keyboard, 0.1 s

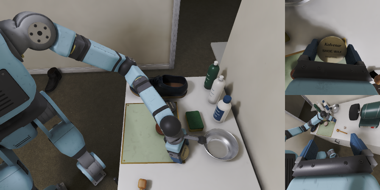R -258 360 -36, 71 47 52, 40 34 -85, 94. L 117 759 318, 29 95 -14, -45 0 -89, 78. Camera 781, -5 77 64, 100 6 0

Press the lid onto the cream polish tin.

L> r9 x12
